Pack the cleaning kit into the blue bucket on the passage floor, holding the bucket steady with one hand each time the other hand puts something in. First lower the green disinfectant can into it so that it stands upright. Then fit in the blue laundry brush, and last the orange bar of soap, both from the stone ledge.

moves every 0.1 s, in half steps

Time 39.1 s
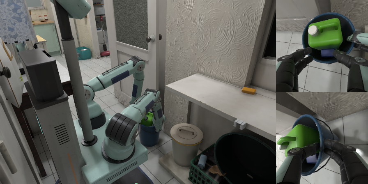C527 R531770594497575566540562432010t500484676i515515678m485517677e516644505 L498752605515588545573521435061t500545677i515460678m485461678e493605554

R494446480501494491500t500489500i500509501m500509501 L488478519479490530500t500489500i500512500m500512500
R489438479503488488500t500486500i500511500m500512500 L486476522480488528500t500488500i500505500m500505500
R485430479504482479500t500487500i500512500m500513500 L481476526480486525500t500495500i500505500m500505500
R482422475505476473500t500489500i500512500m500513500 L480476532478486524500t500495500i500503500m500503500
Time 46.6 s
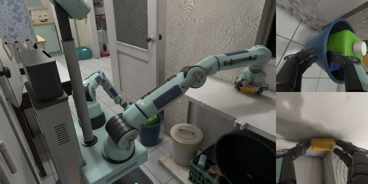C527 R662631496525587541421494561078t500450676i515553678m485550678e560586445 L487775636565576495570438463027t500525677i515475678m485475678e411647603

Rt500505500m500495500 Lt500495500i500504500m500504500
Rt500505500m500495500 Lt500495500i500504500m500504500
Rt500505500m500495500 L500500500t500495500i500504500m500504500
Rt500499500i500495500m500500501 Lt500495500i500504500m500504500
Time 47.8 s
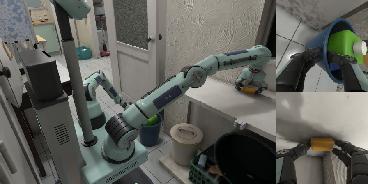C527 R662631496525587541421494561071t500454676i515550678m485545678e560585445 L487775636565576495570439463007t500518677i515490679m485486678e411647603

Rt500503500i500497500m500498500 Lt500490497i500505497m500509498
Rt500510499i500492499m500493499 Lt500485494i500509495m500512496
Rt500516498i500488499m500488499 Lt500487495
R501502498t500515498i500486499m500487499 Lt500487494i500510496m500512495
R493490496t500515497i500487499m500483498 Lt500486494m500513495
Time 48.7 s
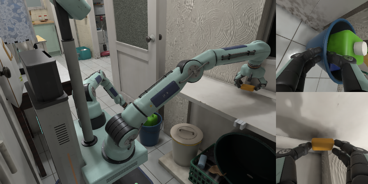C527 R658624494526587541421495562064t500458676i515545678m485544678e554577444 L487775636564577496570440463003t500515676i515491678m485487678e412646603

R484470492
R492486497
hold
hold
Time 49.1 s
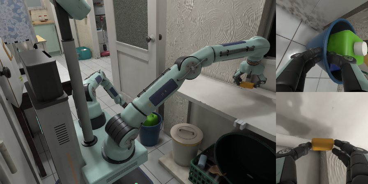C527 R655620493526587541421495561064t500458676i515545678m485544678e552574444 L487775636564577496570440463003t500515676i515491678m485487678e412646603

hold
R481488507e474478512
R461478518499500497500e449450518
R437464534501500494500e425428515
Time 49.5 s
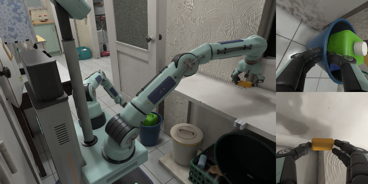C527 R652618495527587541421495561064t500458676i515545678m485544678e547569446 L487775636564577496570440463003t500515676i515491678m485487678e412646603

R421460540501502494500
R409460547500502496500
R405462554500500496500
R408470558500500496500 Lt500487494m500514494
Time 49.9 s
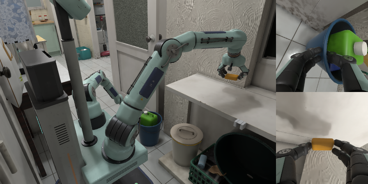C527 R634610505531585542422498562064t500458676i515545678m485544678e528553447 L487775636564577496570440463003t500515676i515491678m485488678e412646603

R407472560500500496500e417458510
R407478563500500496500e421466514
R408484565
R410492566501502498500
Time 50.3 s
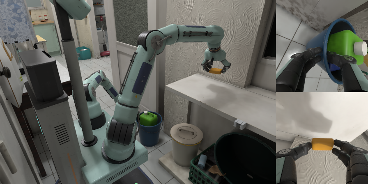C527 R616605516534584543422500562064t500458676i515545678m485544678e511545448 L487775636564577496570440463003t500515676i515491678m485488678e412646603

R409496568
R409500568501500498500e432488522
R410508569
R412514570
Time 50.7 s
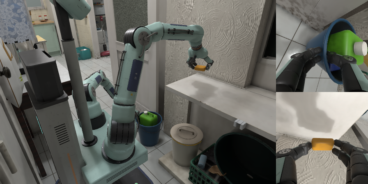C527 R594605533535583544422500563064t500458676i515545678m485544678e497542452 L487775636564577496571440463003t500515676i515491678m485488678e412646603

R413518568500500500500
R413526568e438508535
R415530570501500498500
R417538569
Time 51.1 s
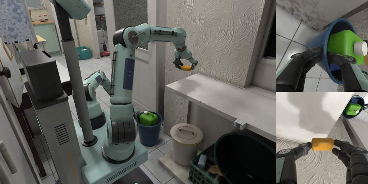C527 R578610545536583543422501563064t500458676i515545678m485544678e484543459 L487775636564577496571440463003t500515676i515491678m485488678e412646603

R420542565
R421550564501500503500
R422554565e452526543
R427558561501500503500
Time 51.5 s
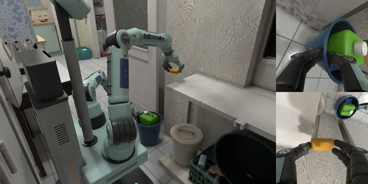C527 R559621561536583544423500563064t500458676i515545678m485544678e474548467 L487775636563577496571440463003t500515676i515491678m485488678e412646603

R428564559
R430568556501500503500
R431572554501500503500
R435576552502500504500e468540541
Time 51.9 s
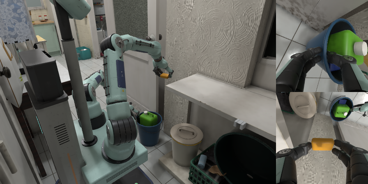C527 R544636574534583543423499564064t500458676i515545678m485544678e467555476 L487775636564577496571440463003t500515676i515491678m485488678e412646603

R439580549501500506500 Li500508496m500515493
R441584546
R445586544500500504500
R445590539500500507500
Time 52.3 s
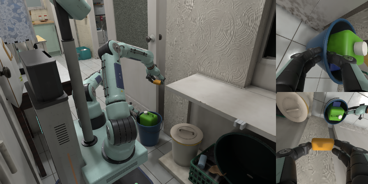C527 R531654584532584543423496564064t500458676i515545678m485544678e461565485 L487775636564577496571440463003t500515676i515491677m485488678e412646603

R449592537500498507500e486546538
R450592535500498507500
R454596533500500507500
R458598530500500507500
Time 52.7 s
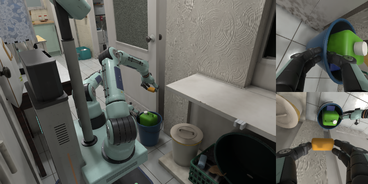C527 R521674591528586543423493564064t500458676i515545678m485544678e459576494 L487775636563577496571440463003t500515676i515491677m485488678e412646603

R459600529502500508500
R459600524502500508500e505556534
R463602522499498509500e506560532
R464604520499498509500
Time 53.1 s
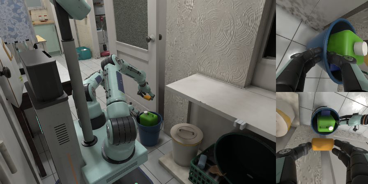C527 R512696597522588542424489564064t500458676i515545678m485544678e459588501 L487775636564577496571440463003t500515676i515491677m485488678e412646603

R467604519501500510500
R468604518501500510500
R472604515500498512500
R473606514500498512500e526572526
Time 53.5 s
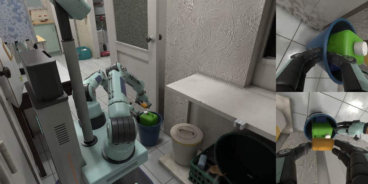C527 R505716600517589541425485564064t500458676i515545678m485544678e463603508 L487775636563577496571440463003t500515676i515491677m485488678e412646603

R477604511500500512500
R479592508501500510500
R484576507501500510500
R488556504500500507500
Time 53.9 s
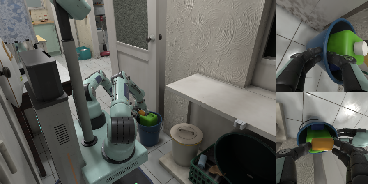C527 R500739603509591541427479564064t500458676i515545678m485544678e468618512 L487775636563577496571440463003t500515676i515491677m485488678e412646603

R491538504501500506500
R496518502
Lt500488495i500507498m500516493
hold
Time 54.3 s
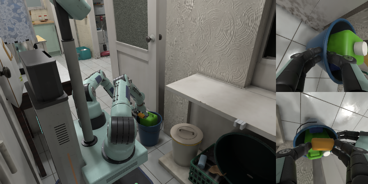C527 R498744603507591541427477564064t500458676i515545678m485544678e470622513 L487775636564577496571440463003t500515676i515491677m485488678e412646603

hold
hold
R503520502
R506542506
R507558507
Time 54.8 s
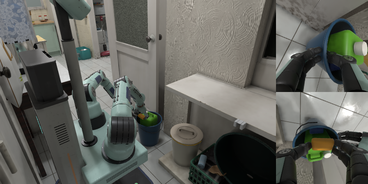C527 R499749603507591541427477565064t500458676i515545678m485544678e471626513 L487775636564577496571440463003t500515676i515491678m485488678e412646603

R506556509
R506550506
R505542503
R502536504
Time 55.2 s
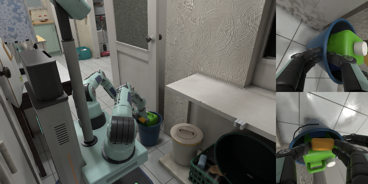C527 R500760605507591541427477564064t500458676i515545678m485544678e473638513 L487775636564577496571440463003t500515676i515491678m485488678e412646603

R503536502
R503532502e501542498
R501528503
R499516502
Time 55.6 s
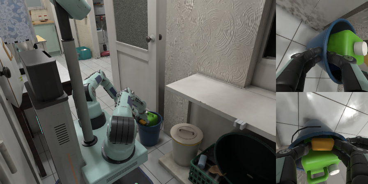C527 R501767605507591541427477564064t500458676i515545678m485544678e474646512 L487775636564577496571440463003t500515676i515491678m485488678e412646603

hold
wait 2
R500500500t500512498i500493500m500487498
Rt500504499i500497500m500496499
Rt500499500i500501500m500501500
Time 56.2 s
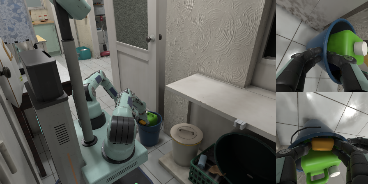C527 R501768605507591541427477564065t500458676i515546678m485544678e474647512 L487775636564577496571440463003t500515676i515491678m485488678e412646603

hold
Ri500501500m500501500
Rt500499500i500501500m500501500
Rt500496500i500503500m500503500
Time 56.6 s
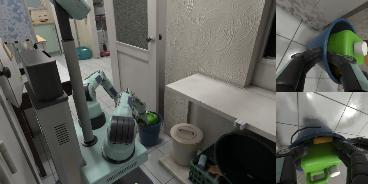C527 R501767605507591541427477564067t500456676i515547678m485545678e474647512 L487775636564577496571440463003t500515676i515491678m485488678e412646603

Rt500492500i500506500m500506500
Ri500504500m500505500
Ri500502500m500503500 Lm500517492
R500496500i500499500
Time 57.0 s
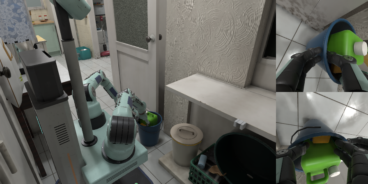C527 R501767605507591541427477564079t500449676i515551678m485550678e474647512 L487775636564577496571440463003t500515676i515491678m485488678e412646603

R500480500
R500458500
R499432497
R499412494
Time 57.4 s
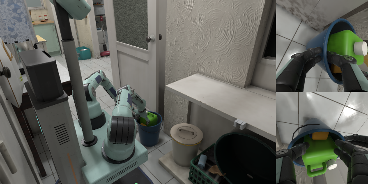C527 R501761605507591541427476564079t500449676i515550678m485550678e473638513 L487775636564577496571440463003t500515676i515491678m485488677e412646603

R498402492
R497402486e481404493
R498414485
R500428486
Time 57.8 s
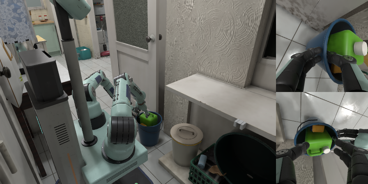C527 R500739603507591542427476564079t500449676i515550678m485550678e471617512 L487775636564577496570440463003t500515676i515491678m485488677e412646603

R500448488
R500464493
R499482497
hold
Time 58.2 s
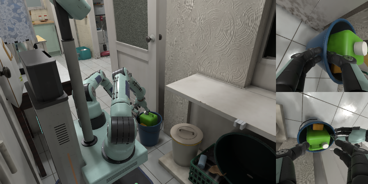C527 R500731601507591541427476564079t500449676i515550678m485550678e470609510 L487775636564577496571440463003t500515676i515491678m485488677e412646603

hold
hold
Lt500494498i500503499m500509497
Lt500501500i500501500m500501500
Li500499500m500499500
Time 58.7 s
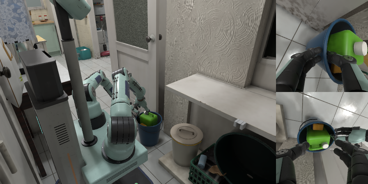C527 R500731601507591541427477564079t500449676i515550678m485550678e470610510 L487775636564577496570440463004t500516677i515491678m485488678e412646603

hold
Lt500500499i500498500m500499500
Lt500501500m500499500
Lt500505500i500494500m500495500
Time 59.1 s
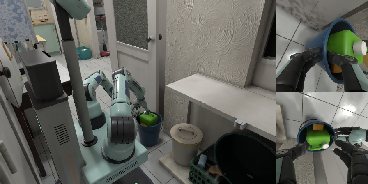C527 R500731601507591541427477564079t500449676i515550678m485550678e470610510 L487775636564576495570439463007t500518676i515489678m485486678e412647603

Lt500509500i500487500m500489500
Lt500509500m500489500
Lt500504500i500492500m500494500
hold
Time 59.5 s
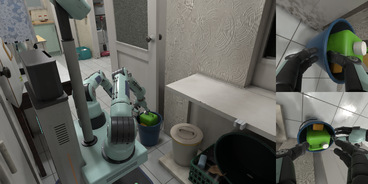C527 R500731601507591541427477564079t500449676i515550678m485550678e470610511 L487775636565576495570438463027t500526677i515477678m485476678e411647603

Lt500499500
L497488501t500499500
L494468501
L489440503
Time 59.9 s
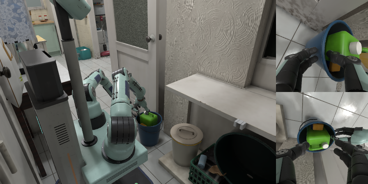C527 R500731601507591541427477564079t500449676i515550678m485550678e470610511 L486770636565576495570439463026t500525677i515477678m485476678e410644603

L483416501
L476402501
L470398503
L467404503
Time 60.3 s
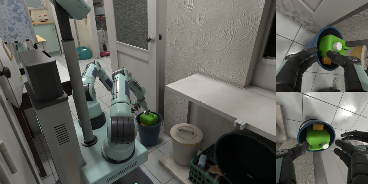C527 R500731601507591541427477564079t500449676i515550678m485550678e470610511 L480750637565576496570439463026t500525677i515477678m485476678e405625604

L468416502
L476434501
L483454501
L491472499
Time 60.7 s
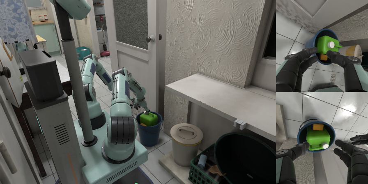C527 R500731601507591541427477564079t500449676i515550678m485550678e470610511 L476737637565576496570439463026t500525677i515477678m485476678e401611601

hold
hold
hold
hold
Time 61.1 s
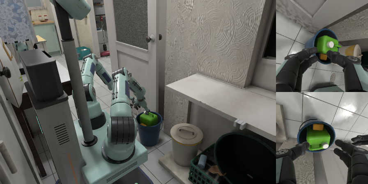C527 R500731601507591541427477564079t500449676i515550678m485550678e470610511 L475737637565576495570439463026t500525677i515477678m485476678e401610601

hold
hold
hold
hold
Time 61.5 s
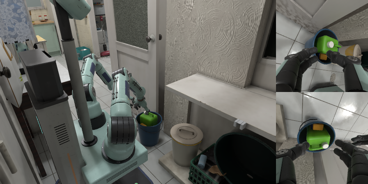C527 R500731601507591541427477564079t500449676i515550678m485550678e470610511 L475737637565576495570438463026t500525677i515477678m485476678e401610601

done
